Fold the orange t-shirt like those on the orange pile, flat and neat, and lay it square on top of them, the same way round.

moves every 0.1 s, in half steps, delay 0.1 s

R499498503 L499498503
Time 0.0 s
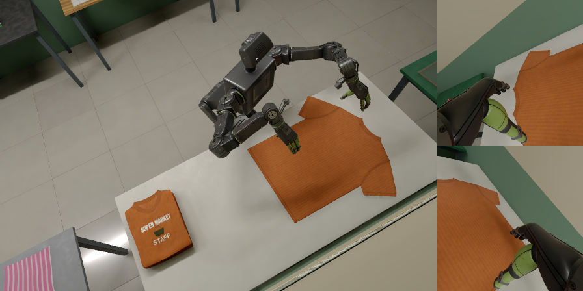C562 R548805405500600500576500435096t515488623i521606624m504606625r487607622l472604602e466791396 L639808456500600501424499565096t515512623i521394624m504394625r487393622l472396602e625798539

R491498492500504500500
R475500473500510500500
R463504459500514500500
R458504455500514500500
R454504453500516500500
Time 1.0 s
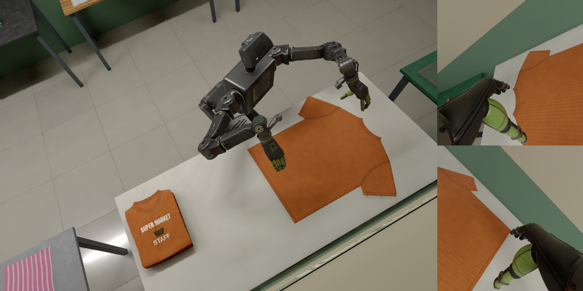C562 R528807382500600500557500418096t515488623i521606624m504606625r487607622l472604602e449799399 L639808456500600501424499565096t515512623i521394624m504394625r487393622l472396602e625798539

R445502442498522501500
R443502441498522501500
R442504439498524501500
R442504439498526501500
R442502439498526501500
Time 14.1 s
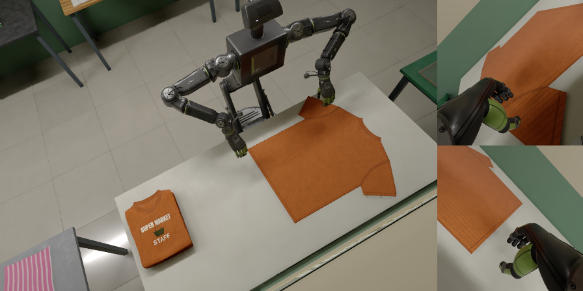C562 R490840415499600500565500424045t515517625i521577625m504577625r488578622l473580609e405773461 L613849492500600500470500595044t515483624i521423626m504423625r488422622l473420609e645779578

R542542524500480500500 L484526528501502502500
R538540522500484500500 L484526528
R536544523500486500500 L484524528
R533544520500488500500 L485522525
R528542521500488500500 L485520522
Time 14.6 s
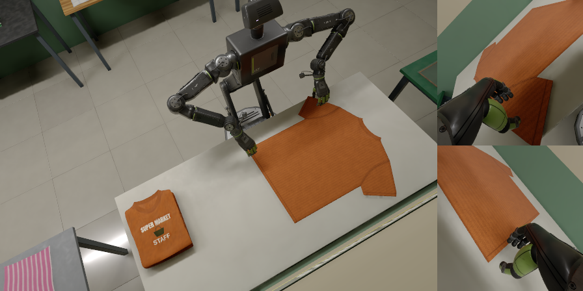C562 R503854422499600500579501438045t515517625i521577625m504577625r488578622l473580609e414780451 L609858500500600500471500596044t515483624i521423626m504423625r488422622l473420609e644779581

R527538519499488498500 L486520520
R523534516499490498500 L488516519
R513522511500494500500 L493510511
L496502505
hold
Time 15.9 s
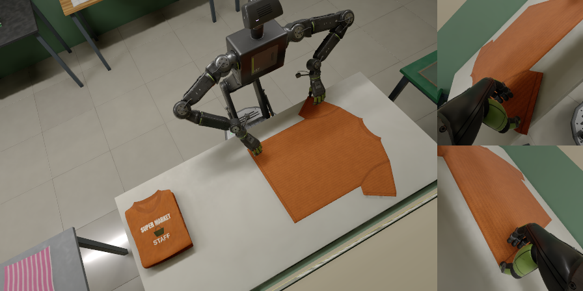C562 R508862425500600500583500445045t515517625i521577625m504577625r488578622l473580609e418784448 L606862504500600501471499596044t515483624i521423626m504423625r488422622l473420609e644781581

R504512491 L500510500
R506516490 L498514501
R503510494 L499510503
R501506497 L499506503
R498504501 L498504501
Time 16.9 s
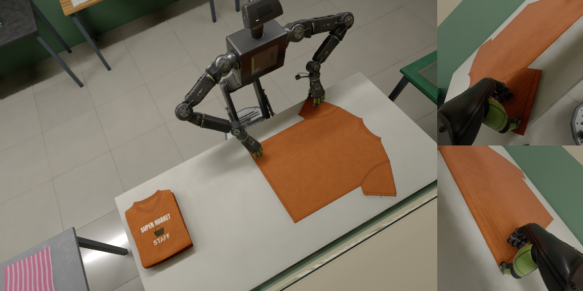C562 R509866423500600500584500445044t515517625i521576625m504576625r488578622l473580609e420786447 L606866504500600501471499596044t515483624i521423626m504423625r488422622l473420609e644783580

Ri500501501 L501504502
Rm500501501 L500504500
L499506498
Rm500502501 L499506498
L498504501
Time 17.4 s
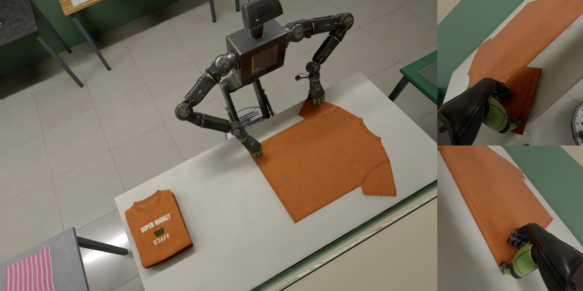C562 R509866423500600500584499445044t515517625i521576625m504576625r488578622l473580609e419787447 L606868504500600500471500596044t515483624i521423626m504423625r488422622l473420609e644784579

L498504501
hold
Ri501502500
Rt499499499
Rm500503500
Rm500503501 Lt500501500
Ri500502500
Rt500500501
Rt501504500i500496500m500496500r500495500l500495500 L500504500t500495500i500506500m500505500r500505500l500505500
R502506499 L501506497
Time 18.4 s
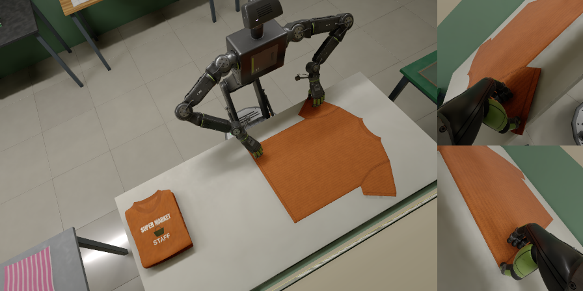C562 R509866423501600499583499445046t514516624i521577625m504577625r488578622l473580609e419787447 L606868504500600500471500596044t515483624i521424626m504424625r488423622l473420609e644784579

R503506498t500505500i500495500m500495500r500495500l500495500 L501506495i500506500r500505500l500505500
R502504499i500496500m500496500r500495500l500495500 L502504496500500500500t500495500i500506500m500505500r500505500l500505500
R502506499t500503500i500496500m500496500r500495500l500495500 L501504497i500506500m500504500r500505500l500505500
R503506498t500503500i500496500m500496500r500495500l500495500 L501504497t500495500i500506500m500504501r500505500l500505500
R502506496t500504500i500496500m500496500r500495500l500495500 L501506495t500495500i500507500m500504501r500505500l500505500
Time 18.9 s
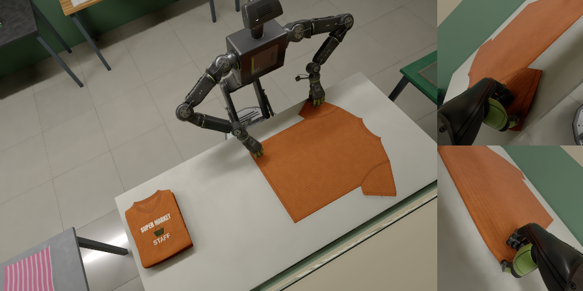C562 R510866423501600500584499445033t515522624i521570625m504570625r488569622l473571609e420787446 L606868503500600500471501596031t515478625i521432626m504431625r488431622l472429609e644785579

R501506497i500496500m500496500r500495500l500495500 L501504495t500495500i500507500m500505500r500505500l500505500
R502506499t500504500m500496500r500495500l500495500 L502504496t500494500i500507500m500505500r500505500l500505500
R503506498t500504500i500497500r500495500l500495500 L502506496t500494500i500508499m500505500r500505500l500505500
R502506496t500504500i500497500m500496500r500495500l500495500 L502504496t500494500i500508499m500505500r500505500l500505500
R502506496t500504500i500497501m500497501r500495500l500495500 L501504497t501494500i500507499m500505500r500505500l500505500
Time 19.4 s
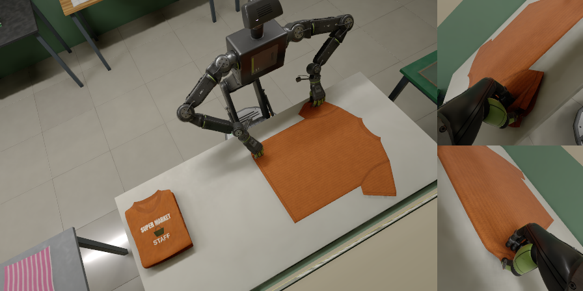C562 R512866422500600500584500445022t515527624i521564625m504563624r488560622l472562609e422787445 L607868501500600500471501596013t514470625i521443626m504440625r488440622l472438609e644786578

R502506496t500505500m500497501r500494500l500495500 L502504496t501494500i500506500m500505500r500505500l500505500
R502506496t500505500i500497501m500496501r500494500l500495500 L501504495t500494500i500506500m500505500r500505500l500505500
R502506496t500505500i500496500m500496500r500494500l500495500 L501506495t500494500i500506499m500505500r500505500l500505500
R502506496t500505500i500496500m500496500r500494500l500495500 L501506495t500493499i500506498m500505500r500506500l500505500
Rt500505500i500496500m500496500r500494500l500495500 L502504496t500496499m500505500r500506500l500505500
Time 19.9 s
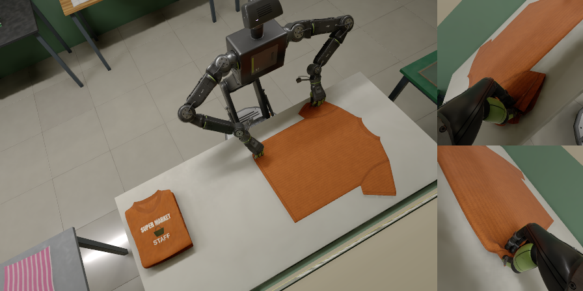C562 R513866421500600500584500445009t515533624i521557625m504557625r488552622l472554609e423788444 L607868499500600500471500596000t514464625i521449626m504448625r488448622l472446609e644786577

Rt500505500i500496501m500496501l500495500 Lt501498499i500504499m500505500r500505500l501505500
R498504501t500506500i500496501m500496501r500497499 Lt501491498m500501499
R498506501t500507500i500495500m500495500 Lt502479493i499509497m500503498
Rt500508499i500493498m500494499 Lt504468486i498515493m501506496l500501500
R497506502t500505499i500496499m500496500 Lt505465484i497518492m501508496
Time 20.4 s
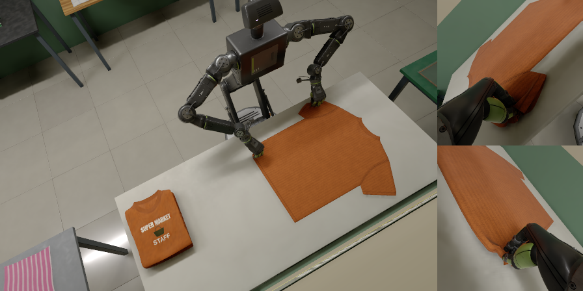C562 R514866421500600500584500445002t515535626i521552626m504552626r487547622l472549609e423788444 L607868499500600500471500596000t514462625i522449626m504450625r488453622l473451609e644786577

Rt501518494i499490496m500495497 Lt505466484
Rt502529489i498484494m501493496
Rt504537482i498480490m501490494 Lt505466483i497519491m500509495
R497504499i499479491m501490495
Lt505466484
Rt504536483
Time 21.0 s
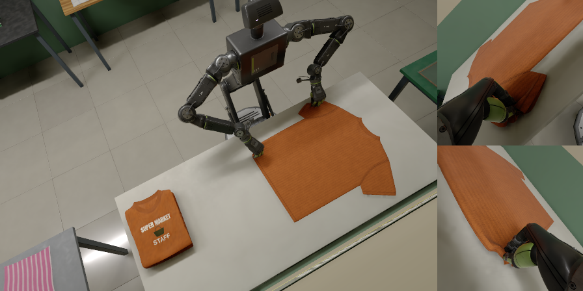C562 R513866421500600500584500445000t515537626i520552626m504551626r487547622l472549609e423788444 L607868499500600500471500596000t514460625i521449626m504450625r488453622l472451609e644786577

hold
hold
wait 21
R497496499500504500500 L502484499
R499490498500510500500 L504462495503498501500
R501484495500512500500 L506450490
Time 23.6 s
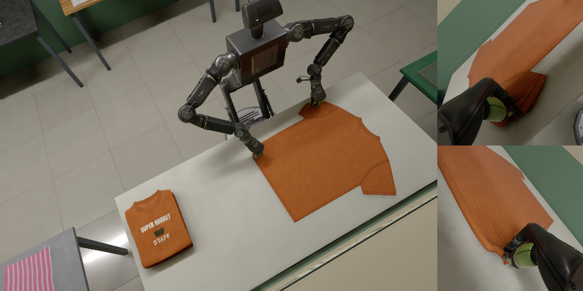C562 R513866421500600500583500444000t515537626i521552626m504552626r487548622l472549609e423788444 L607867499500600500471500596000t514459625i521448626m504449625r488453622l472451609e644786577

R501480495500512500500 L508450486500496500500
R503480494500512500500 L510452481499496498500t505468484
R505482493500512500500 L512456477499496498500
R504484491500510500500 L513458474500496500500
R504486491500510500500 L513460471
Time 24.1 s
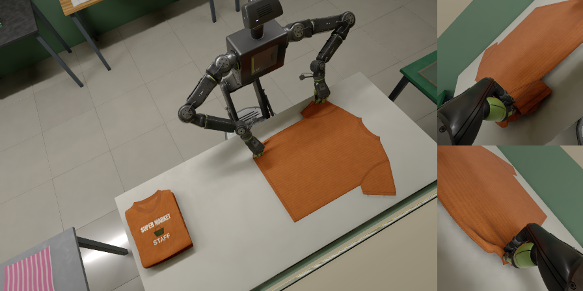C562 R514861419500600500576500435000t515537626i521552626m504551626r487548622l472549609e423788444 L610854494500600500468500595000t514459625i521448626m504449625r488453622l472451609e645782577

R504486491498512501500 L513464471500496500500
R504486491498512501500 L513466471500496500500
R504488491500512500500 L513468471500496500500
R505488493500512500500 L514468473499496498500
R505488493500512500500 L513468474499496498500
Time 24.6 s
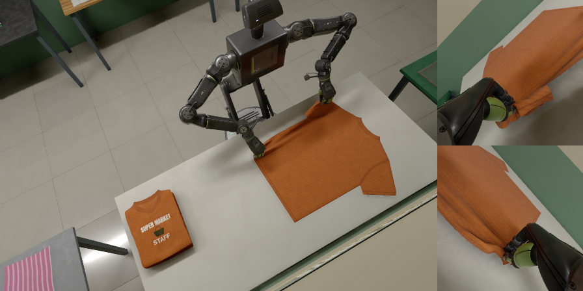C562 R516858416500600500568500427000t515537626i521552626m504552626r487548622l472549609e426788442 L614844485499600500464499593000t514459625i521448626m504449625r488453622l472451609e646782572

R505486493500512500500 L513466474500496500500
R502486492500512500500 L513466474500496500500
R502486492500512500500 L514466473500496500500
R504488491500510500500 L514466473500496500500
R506488490500510500500 L515464470499496498500
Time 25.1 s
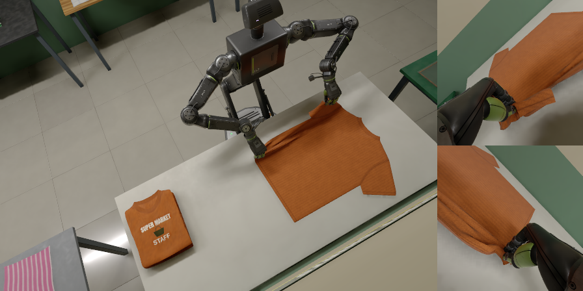C562 R517855413500600500559500420000t515537626i521552626m504552626r487548622l472549609e428788441 L618835477499600500461499592000t514459625i521448626m504449625r488453622l472451609e648783566

R506486490500512500500 L516466468499496498500
R505488488498512501500 L517470465500496500500
R505490488498512501500 L519474461500496500500e504498463
R506490487500512500500 L521478460500496500500
R506492487500512500500 L520484458499496498500
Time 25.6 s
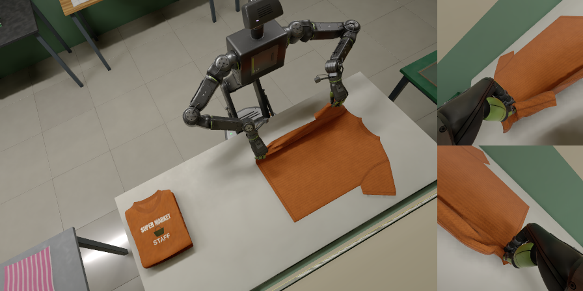C562 R519852410500600500550500414000t515537626i521552626m504552626r487548622l472549609e431789439 L623827467500600500457500590000t514459625i521448626m504449625r488453622l472451609e649783557

R505494488500510500500 L517488462499496498500
R503496494500506500500 L512492477
hold
hold
hold
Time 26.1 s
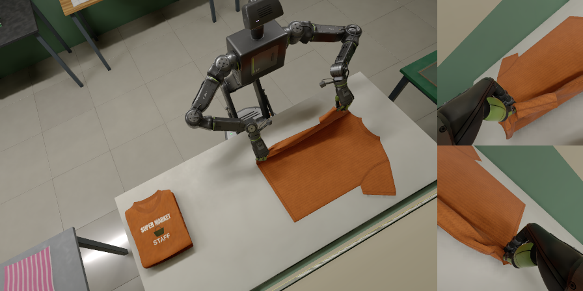C562 R520851408500600501545501411000t514537626i521552626m504552626r487548622l472549609e433789438 L626826461500600500455500590000t514459625i521448626m504449625r488453622l472451609e649784553

hold
hold
hold
hold
hold
hold
L498498501
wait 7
R502496496499506498500 L507496484500498500500
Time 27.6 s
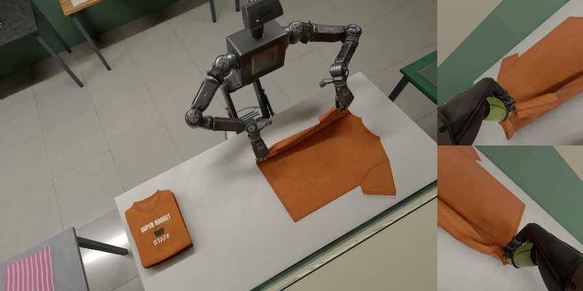C562 R520851408500600501545501411000t514537626i521552626m504552626r487548622l472549609e433789438 L626826461500600500455500590000t514459625i521448626m504449625r488453622l472451609e649784553

R506494490499510498500 L516498468501496502500
R506498487499512498500 L520504458500496500500
R507502489498512501500 L520512458500496500500
R506504490498512501500 L517520462500496500500
R504504491500512500500 L516524468500496500500
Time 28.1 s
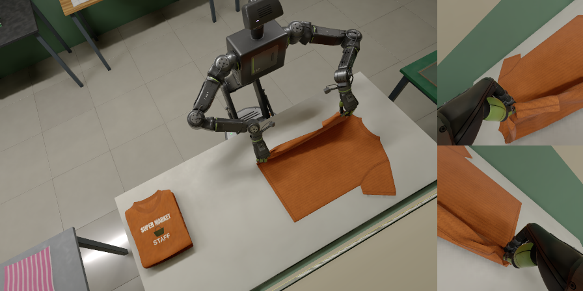C562 R522852404500600500536500407000t514537626i521552626m504552626r487548622l472549609e436791436 L631828450499600501452499588000t514459625i521448626m504449625r488453622l472451609e648787544

R504506491500512500500 L515526470499496498500
R504508491500512500500 L515526470497496499500
R505508493500512500500 L513528471498496501500
R503506494500512500500 L513530474500496500500
R502506492500512500500 L511528475499496498500
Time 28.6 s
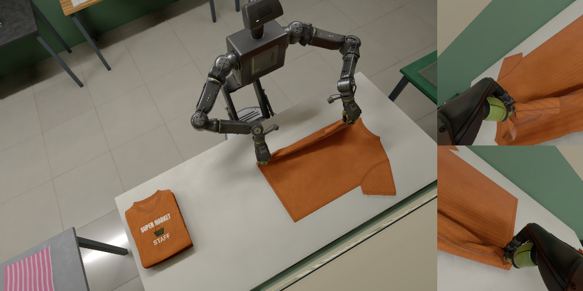C562 R523854402500600500526500403000t514537626i521551626m504552626r487548622l472549609e440793435 L635836443499600501450499586000t514459625i521448626m504449625r488453622l472451609e646790539

R503508494500510500500 L511526475499496498500
R503506494498512501500 L511526475500496500500e492506474
R503506494498512501500 L512526477500496500500
R505506493499512498500 L513526474497496499500
R502508492500512500500 L513528474500496500500
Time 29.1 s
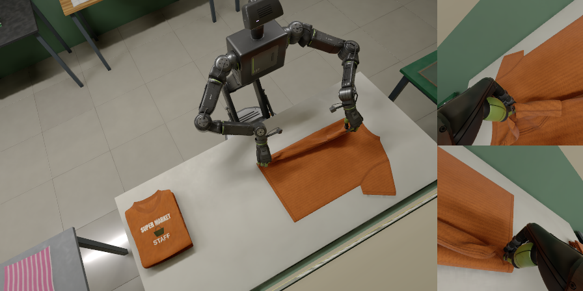C562 R524856400500600500515500401000t514537626i521551626m504552626r487548622l472549609e444795434 L639844436500600501447499585000t514459625i520448626m504449625r488453622l472451609e644793533

R503508494500510500500 L512528472500496500500
R503508494500510500500 L513528474499496498500
R503508494500512500500 L512532477499496498500
R504508495500512500500 L510536478500496500500
R501510495500512500500 L508538482498496501500
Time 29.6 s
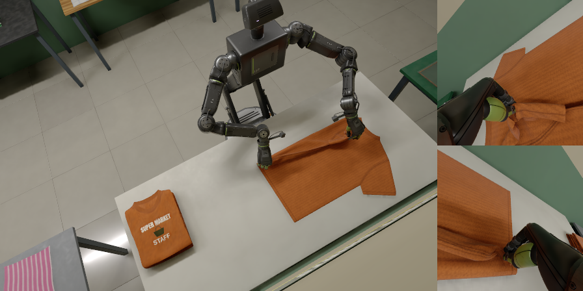C562 R525859397500600500504500400000t514537626i521551626m504552626r487548622l472549609e448798433 L642854428500600501443499582000t514459625i520448626m504449625r488453622l472451609e639798525

R500510496498512501500 L508540486498494501500
R501512497498512501500 L504542491
R500512500500510500500 L501540495499496498500
R499506503500506500500 L500522500
R499500503 L498506501
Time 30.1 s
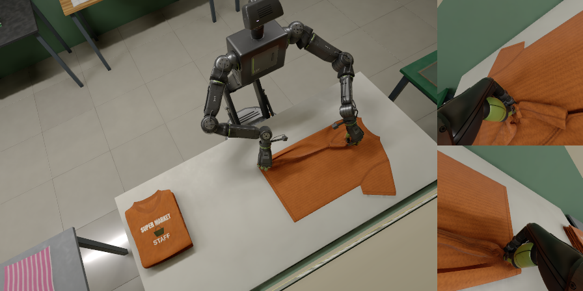C562 R526862396500600500495500400000t514537626i521551626m504552626r487548622l472549609e451799433 L644864425500600500440499580000t514459625i520448626m504449625r488453622l472451609e636802522

hold
hold
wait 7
R499498498t505534484i498482492m501491495r500501500l500501500 L502498499t505470486i499519492m501508496r500499500l500499500
R501498495t503518493i500495498m500501498r499508501l498509501 L502498496t503486493i500503498m500498498r499490501l499493501
R501498495t501493499i500512501m500513500r499517501l499521501 L501498495t502510499i501486501m500486500r499479501l498480501
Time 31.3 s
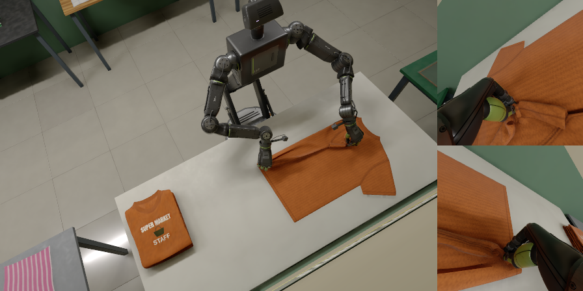C562 R526862396500600500494500400000t515537625i522551626m505553627r487549622l472550609e452800433 L644864425500600500440500580000t514459625i520448626m504449625r488452622l472450609e636803521

R501498495t500481499i499520500m499517499r500520500l501521500 L502498496t501521500i501478500m500481500r499478500l499475500
R501498495t500478500i499522499m500515499r500520500l501515499 L504498495t501524500i500478498m500484500r501486499l501484499
R501498495t500486500i499515499m500512500r501512499l501508499 L502496496t500515500i500487498m500488500r501492499l501493499
R501498495t500496500i499506499m500506500l501506499 L501496495t500505500i500496499r501495499l501496499
R501498495 L501498495
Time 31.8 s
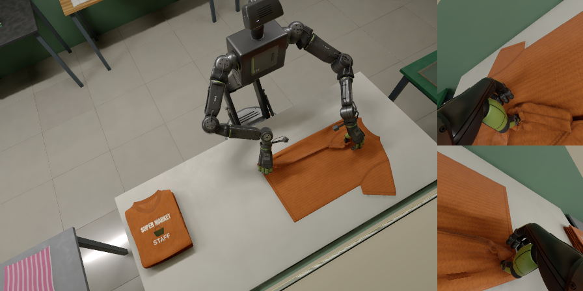C562 R526862394500600500494500400041t515519624i521575626m504573625r487574622l472574609e453800433 L645864423500600500440500580040t515481624i521425625m504427625r487428622l472427610e635802519

R501498495i500499500 L501498495r500498500
R501496495 L502496496500500500500
R501496495 L502496496
R502498496 L502498496
R502498496 L501498495
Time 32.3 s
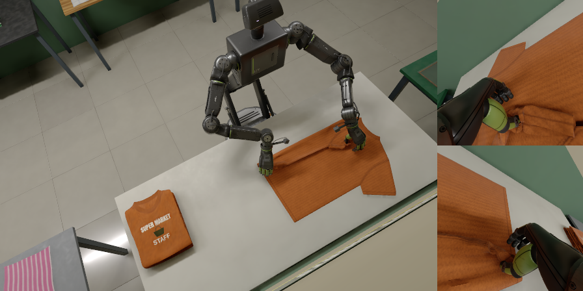C562 R527862392500600500494500400041t515519625i521574625m504575625r487575622l473577609e453799432 L646864422500600500440499580041t515481624i521426625m504425625r488425622l472424609e634802518

R500498496 L501496495
R500498496 L502496496
R500498496 L502498496
R501496497
hold
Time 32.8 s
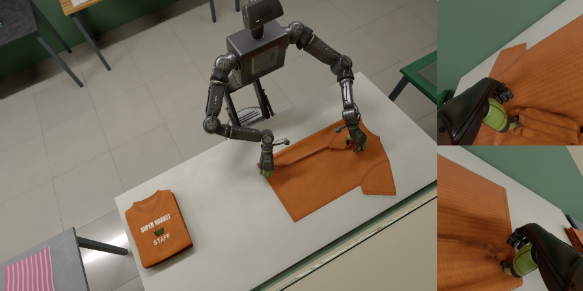C562 R527862391500600500494500400041t515519625i521574625m504575625r487575622l473577609e454799432 L647864420500600500440500580041t515481624i521426625m504425625r488425622l472424609e633802516

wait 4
R499498503
L498496504
hold
R499498503 L499498503
hold
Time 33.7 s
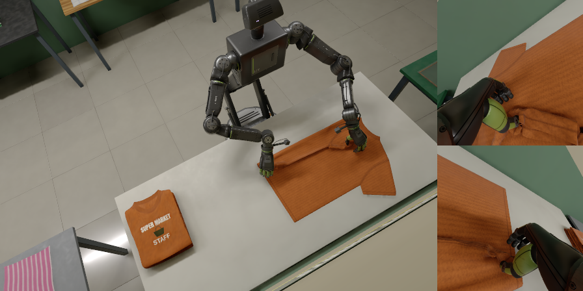C562 R528862391500600500494500400041t515519625i521574625m504575625r487575622l473577609e454799432 L647864420500600500440500580041t515481624i521426625m504425625r488425622l472424609e633802517

R498498501
R499498494 L501496495
R501498486 L504496486
R503498482 L505496481
R504496479 L507498480
R504496479 L508496482
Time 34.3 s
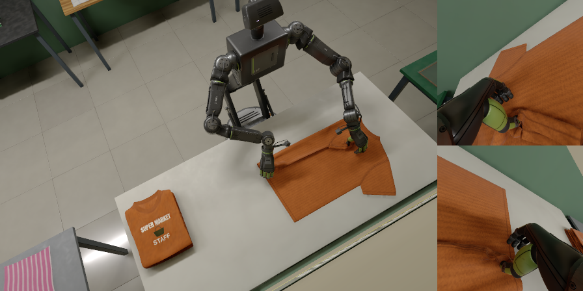C562 R528862387500600500494500400041t515519625i521574625m504575625r487575622l473577609e456799432 L648864417500600501440499580041t515481624i521426625m504425625r488425622l472424609e631802512

R503494477499500498500 L507494480
R503494477 L507494480
R506490478 L505492481e484488472
R506484478 L508486482
R506478478 L508476482
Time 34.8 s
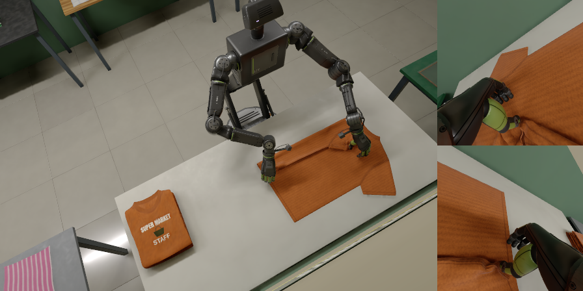C562 R529861382500600500494500400041t515519625i521574625m504575625r487575622l473577609e458798431 L650863412500600501440499580041t515481624i521426625m504425625r488425622l472424609e628800507

R508472482 L504472486
R507468484 L501468490
R507468489 L502468496
R505470493 L501468502500502500500
R506468494500498500500 L499466503
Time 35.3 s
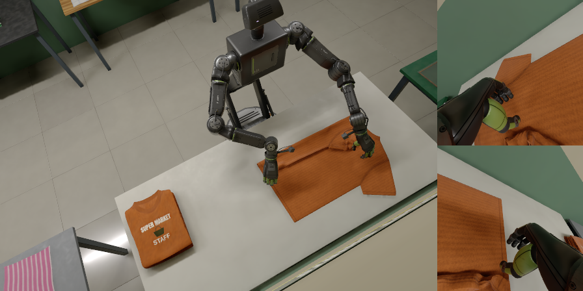C562 R532854376501600500494500400041t515519625i521574625m504575625r487575622l473577609e461794429 L651856408500600500440500580041t515481624i521426625m504425625r488425622l472424609e627796504

R506468494 L499466505
R504468495 L498468504500502500500
R504468495 L498468504
R503468498500498500500 L498468504500502500500
R503468498 L499470505
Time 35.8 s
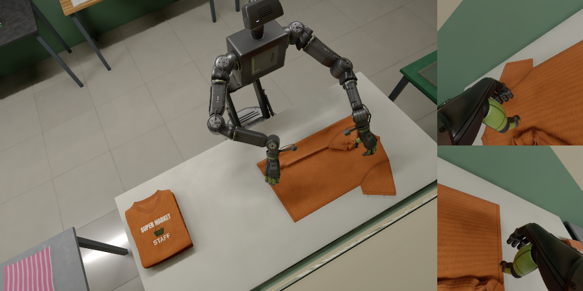C562 R533846374501600500496500400041t515519625i521574625m504575625r487575622l473577609e461791428 L651848408500600500442499581041t515481624i521426625m504425625r488425622l472424609e629793505

R502468499 L497472506
R503472501500498500500 L497472506499502498500
R500472500 L497472506
R500472500 L499474505
R500476500 L499476505
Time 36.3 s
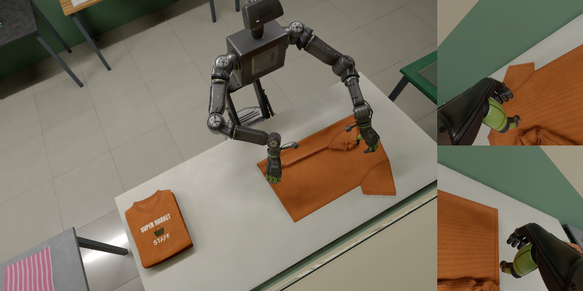C562 R534839374501600500497500400041t515519625i521574625m504575625r487575622l473577609e461788427 L651842409500600500443500582041t515481624i521426625m504425625r488425622l472424609e631791507

R499480503 L497480506
R499486503 L496486505
hold
hold
hold
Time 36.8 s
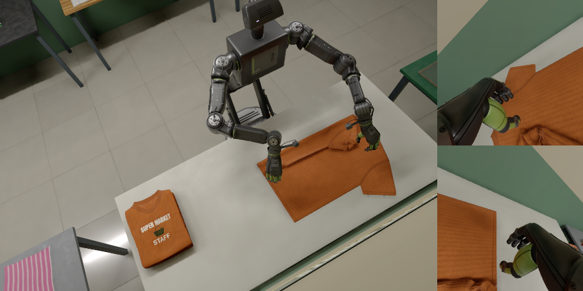C562 R534835374501600500497500400041t515519625i521574625m504575625r487575622l473577609e461786427 L650838409500600500443500582041t515481624i521426625m504425625r488425622l472424609e632790507

Lt505498500i500496501
Lt529483498i501479500m500487503r500495501l500499500
L499498503t549462486i503458492m500461501r499484501l497490499
Lt547444469i505442475m500440490r497453493l493477494
Lt519437456i504458477m500440476r495440478l490464484
Lt492449462i502478484m500462477r497458482l492467480
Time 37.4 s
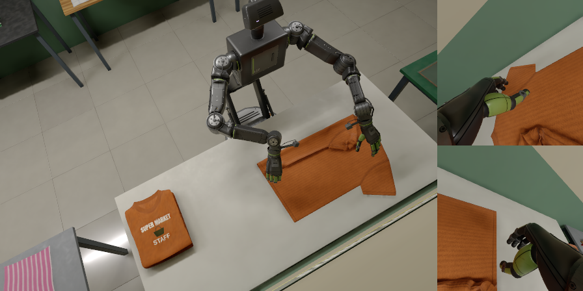C562 R534835374501600500497500400041t515519625i521574625m504575625r487575622l473577609e461786427 L650838409500600500443500582045t572426596i525367607m504365618r484379616l465400603e632790507

Lt485470477i501491492r498478483l496481486
Lt489488492i501494494m501494494r499491491l498492493
Lt494497499l499495495
Rt504502500i500504500m500501500
Rt529517498i502522499m500512502r500505501 Lt499500500i500501500m500499499
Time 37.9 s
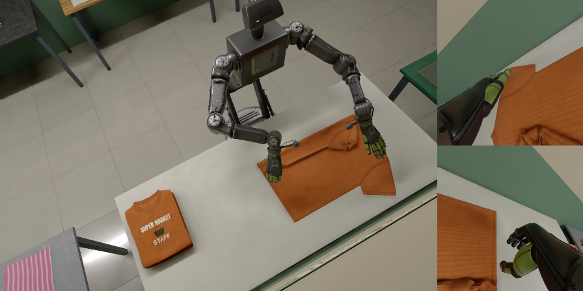C562 R534835374501600500497500400041t516519625i521575625m504575625r487575622l473577609e461786427 L650838409500600500443500582029t557397574i527359600m505347602r482356598l461378586e632790507

Rt549538485i503543492m500535502r499520501l497509499
Rt547556468i505558476m500558491r497541495l493519496 Lt498499500i500501500
Rt519563456m500559479r496554483l490534486 Lt501500500i500496494
Rt491551462m500536481r497542481l491532482 Lt501500500
Rt488528478i501508493 Lt501500500
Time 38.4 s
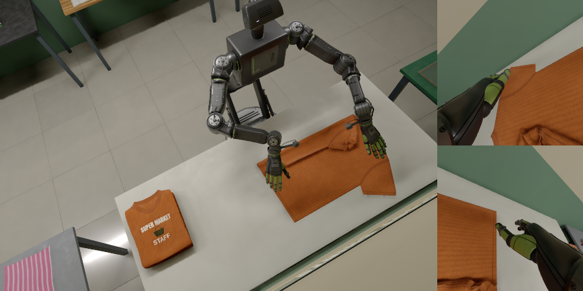C562 R534835374501600500497500400039t571584588i526636604m504640614r484626613l464605601e461786427 L650838409500600500443500582027t556396574i526361602m505347602r482356598l461377585e632790507

Rt490513490i501506494m501509491r499510491l498509492
Rt495504497r499507493l499506493 Lt501500500i501497496
R496498514500498500500t496501501i500503496 L494498513500502500500t501500500e507494508
R495498535500494500500t498500502i500502497m500502498r500503497 L485498534500506500500t499500500
R494500557500492500500 L476498553500508500500i500501500
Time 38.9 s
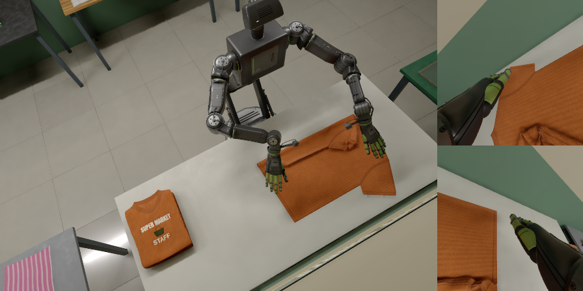C562 R533835377501600500499500400030t556604574i526643598m505653602r482644598l460622585e459787427 L649838412500600500444500583028t557396574i527359601m505347602r482355598l461377585e635789511

R495500568500492500500i500501498r500501499 L471500565500510500500i500497496
R493504571500492500500i500501498 L468502569499510503500
R492510574500490500500t501500500i500501498 L469506571501510502500
R489514576501490502500 L468510572501512502500
R489516576503490501500 L466514573500514500500
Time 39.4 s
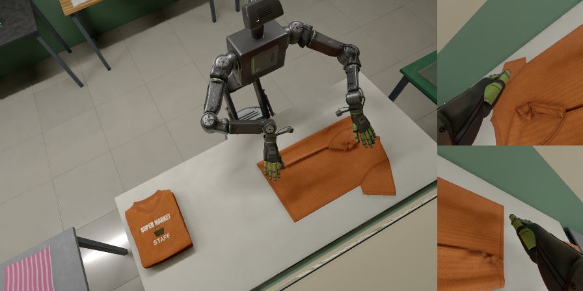C562 R531838396500600499507499400029t557603574i526641600m505654602r482645597l460622585e452788429 L641840430500600500453500588028t556396574i526359601m505347602r482355598l461377585e643792528

R486520575502488499500t499500500 L468518572500514500500i500501500e518498563
R485524574500488500500t498501500 L469520571501514502500i500497496
R484526567500488500500 L470522568501514502500
R482530561501486502500t499500500 L473526564501514502500
R479532556503486501500 L477528560500514500500
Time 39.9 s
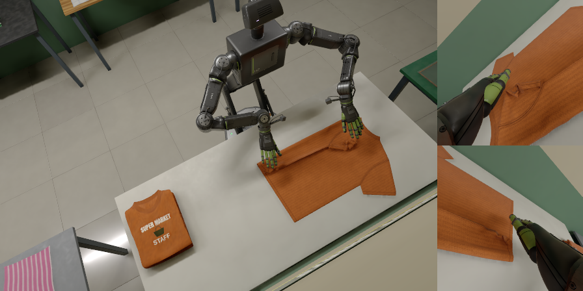C562 R528845414500600499519499402029t556604574i526641600m505654602r482645597l460622585e446792432 L633846449500600500465500594028t556396574i526359601m505347602r482355598l461377585e646792546

R477532548502488499500t500500499 L481528555500514500500i500501500
R477534541500490500500t500501500 L481532548500512500500i501497496
R476538535500490500500 L485538541501510502500
R479542531500492500500 L489544537501508502500
R479546524500494500500t500500501 L490548531500506500500
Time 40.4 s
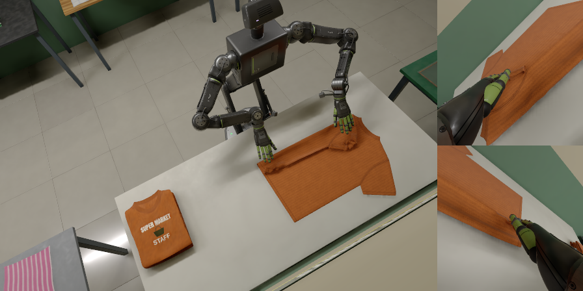C562 R522855424500600499528499404028t556604574i526641600m505654602r482645597l460622585e439796437 L629856461500600500475500597028t556396574i527359601m505347602r482355598l461377585e647792557

R484546521502492499500 L492550526500506500500
R484544516502494499500t501499500 L494546522500506500500i500501500
R488532511500496500500 L497534515i500497496
R494514506t498501500
L497502502
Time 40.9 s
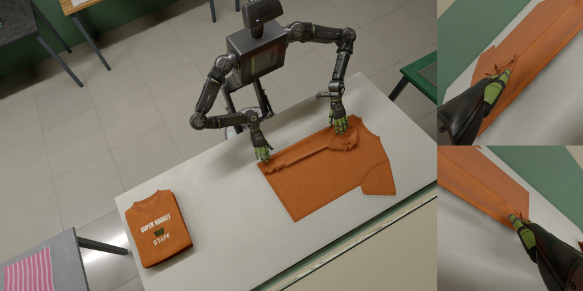C562 R519865428500600500533500405030t558603574i526641600m505654602r482645597l460622585e436799439 L628866466500600500479500598028t556396574i526360602m505347602r482355598l461377585e646795559

Rt499501500
Li500501500
Li500497497
Rt499500500
Rt501500500 L499496498
Rt499500500 Li500500499
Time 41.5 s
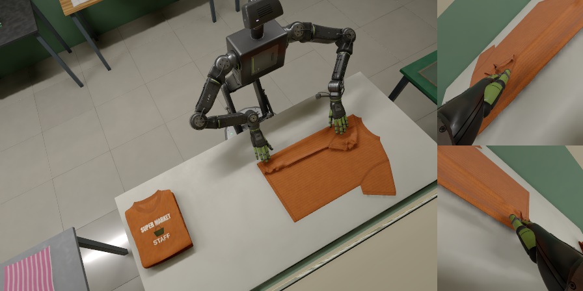C562 R519865428500600500533500405029t556604574i526641600m505654602r482645597l460622585e436799439 L628867466500600500478500598029t556396574i526358600m505347602r482355598l461377585e646795559

Li500500499
Li500500499
Li501497496
hold
L498500501
L498502501
L498502501
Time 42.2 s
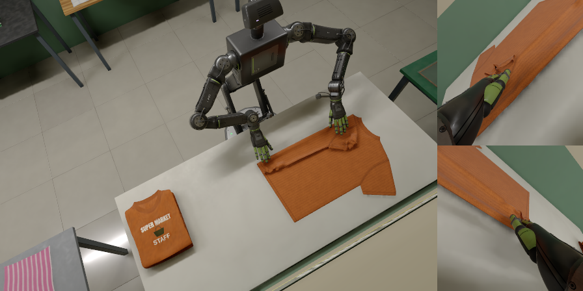C562 R519865428500600500533500405029t555604574i526641600m505654602r482645597l460622585e436799439 L628866465500600500478500598028t556396574i527360601m505347602r482355598l461377585e645795559

L499502503i500497496
L499502503
L498502501
L498502501
L498504501
